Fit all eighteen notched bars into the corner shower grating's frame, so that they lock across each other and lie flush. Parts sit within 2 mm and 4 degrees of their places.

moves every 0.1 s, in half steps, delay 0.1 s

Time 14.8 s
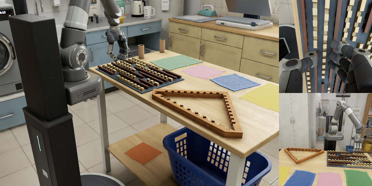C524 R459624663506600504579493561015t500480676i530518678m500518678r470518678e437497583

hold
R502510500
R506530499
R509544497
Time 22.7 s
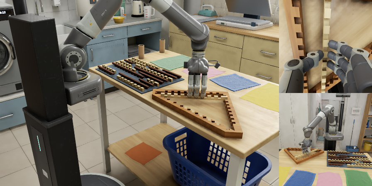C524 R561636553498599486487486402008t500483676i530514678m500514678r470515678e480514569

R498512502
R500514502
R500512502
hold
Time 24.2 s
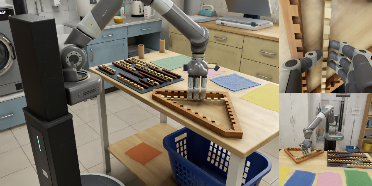C524 R561639553498599486487486402019t500477676i530520678m500520679r470520678e481515569

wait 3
R498488500
R498468502
R490456515500502498500
R476458537500504500500
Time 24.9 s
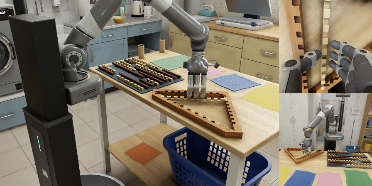C524 R560634554499599486487486402020t500477676i530520678m500520679r470520678e478512569

R457470560500508500500t500503499i500499500m500498499r500499500
R441484584500512500500t500506498i500498499m500496499r500497499
R429492598502514500500t500502499i500499500m500498499r500499500
R426496604502516500500t500504498i500498499m500498499r500498499
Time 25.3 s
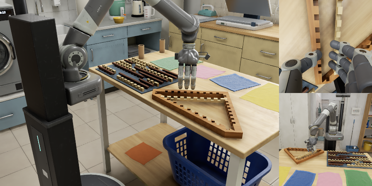C524 R550629569498599487480487403015t500480675i530519678m500518678r470519678e470507573

R426500604502520502500t500499500i500499500m500501500r500499500
R426500604502520502500t500499501
R426500604502520500500m500501501e459488520
R424500604502522500500
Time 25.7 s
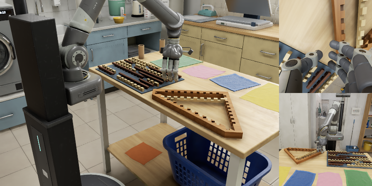C524 R531629595497599489464488408015t500480676i530518678m500518678r470518678e456502581

R426500602502522500500
R426500604502522500500
R426500604504522501500
R426500604504522501500
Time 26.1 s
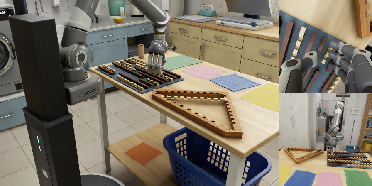C524 R516629615496599490450490414015t500480676i530518678m500518678r470518678e449501585

R426500604502522500500
R426500604502522500500
R426500604502522500500
R426500602502520500500
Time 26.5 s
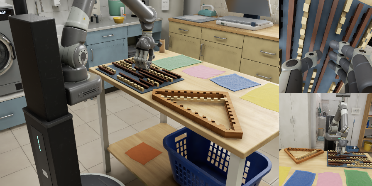C524 R497629642494600493434491425015t500480676i530518678m500518678r470518678e439503594

R426500604502518498500e473512530
R426500604502518498500
R429504598504516501500e463522545
R433510593504514501500e447532557
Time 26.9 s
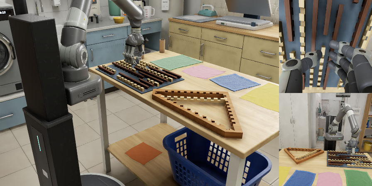C524 R481629665494600495424492435015t500480676i530518678m500518678r470518678e432507603

R446520575502510498500e447536555
R467530546e463532543
R487526520502502500500e482522526
R497512506
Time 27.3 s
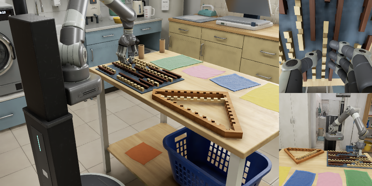C524 R472634676495600495421493439015t500480676i530518678m500518678r470518678e424513612

hold
hold
hold
R504510503
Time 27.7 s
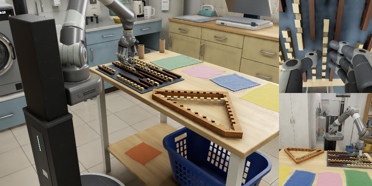C524 R472635676495600496421493439015t500480676i530518678m500518678r470518678e423514613

R506520503e495514518
R504520503e489516519
R498514500e488512512
R496510497e489508508
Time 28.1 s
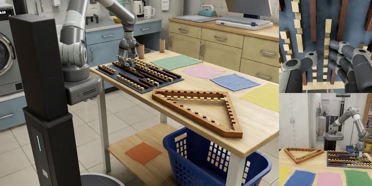C524 R473639677494600496421493439015t500480676i530518678m500518678r470518678e422517616

R497510495e489506508
R496510497e489508508
R498510498t500504500i500497501m500496500r500497501e489508506
Rt500505500i500496501m500495500r500496501
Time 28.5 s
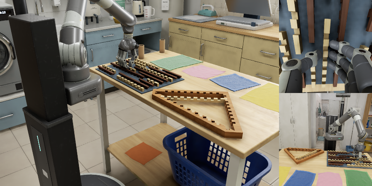C524 R472641676494600496421493439014t500480676i530517678m500518678r470518678e419519618

Rt500505500m500495500r500495500
Rt500500499i500494500m500499500r500494500
Rt500504499i500498499m500497499r500497499
Rt500510496i500496498m500495498r500495498
Rt500516494i500494497m500493497r500494497
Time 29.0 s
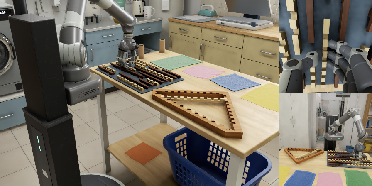C524 R472641676495600496421493439009t500482676i530515679m500514678r470514679e419519618

Ri500493497m500493497r500493497
Rt500515494i500492497m500492497r500492497
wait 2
R500484500e488498500
R500468498e478496497
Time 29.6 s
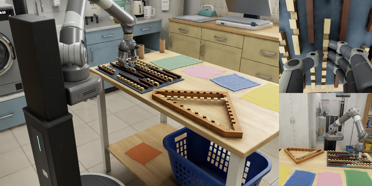C524 R472641676494600496421493439008t500483676i530515678m500514678r470514679e418519618

R503456490e477492492
R513454480500498500500e482488487
R531462456500496500500e501480480
R547476430498492500500
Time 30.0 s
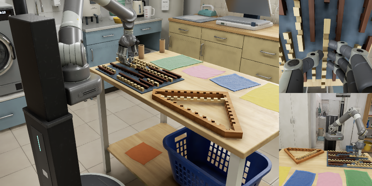C524 R473632674495600496421494439008t500483676i530515678m500514678r470514679e414517616

R562488410498490502500
R569496401500488502500
R570500397500486500500
R568500397498486500500
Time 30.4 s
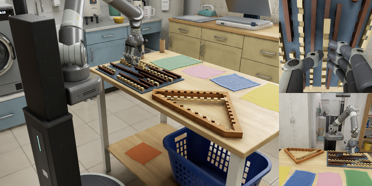C524 R488629653494600496427493432008t500483676i530515678m500514678r470514679e423509607

R568498397498484500500
R570500397498484500500
R570500397500484500500
R570500397500482500500
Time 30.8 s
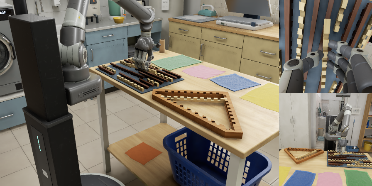C524 R504629630495600495436493424008t500483676i530515678m500514678r470514679e433505600

R570498397498482500500
R570500399498482500500
R570500399498482500500
R568500397498482500500
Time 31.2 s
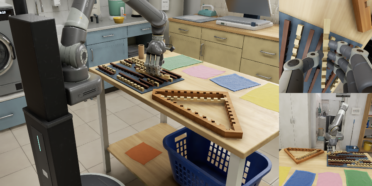C524 R519629607495600494448492415008t500483676i530515678m500514678r470514679e444505595

R568500397500482498500
R570500399500482498500
R570498399498484500500
R568500399498484500500
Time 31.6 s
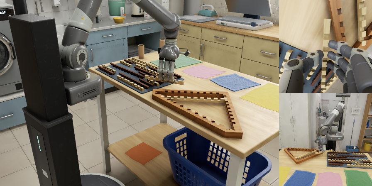C524 R535629584496600493460492409008t500483676i530515678m500514678r470514679e457507589

R568500399500482498500
R570498397500484498500
R570500397498484498500
R570500397498484498500
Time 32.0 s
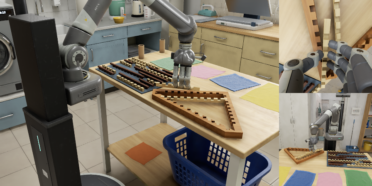C524 R551629561497600493472492404008t500483676i530515678m500514678r470514679e471511581

R568498397500486500500
R568500399500488500500e561530444
R565506407500490498500e556528440
R555512417500492498500e548530449
